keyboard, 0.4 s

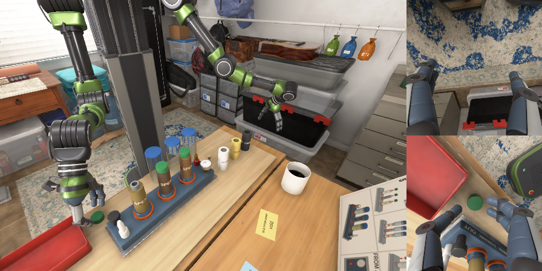R -321 490 304, 0 100 -1, -9 1 100, 44, tips 0 -31 146, 12 30 147, -12 30 147. L 388 593 941, 0 100 0, -55 0 84, 126, tips 0 75 145, 12 -74 147, -12 -74 147. Base. Camera 1383, 0 59 81, 100 1 0

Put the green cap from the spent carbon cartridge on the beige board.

R> d14 r85 w5
